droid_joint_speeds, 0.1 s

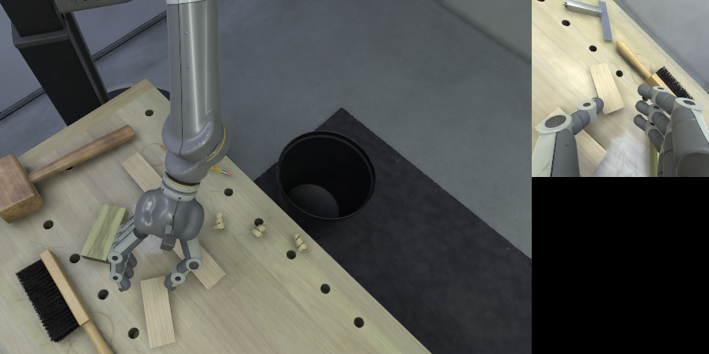R joints 56 56 -37 86 -24 29 135, 29 -739 921, -49 -45 -75, -85 44 29, 55, tips 0 -41 177, 30 37 178, 0 37 178, -30 37 178. Torso joints 768. Camera 119 -961 1664, 21 41 -89, 94 -32 7

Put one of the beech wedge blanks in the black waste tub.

[0.19, -0.26, 0.19, 0.31, -0.04, -0.68, -0.29, 0.65, 0.000, 0.000, 0.000, 0.000, 0.000, 0.000, 0.000, 0.000, 0.000, 0.000, 0.000, 0.000, 0.000]
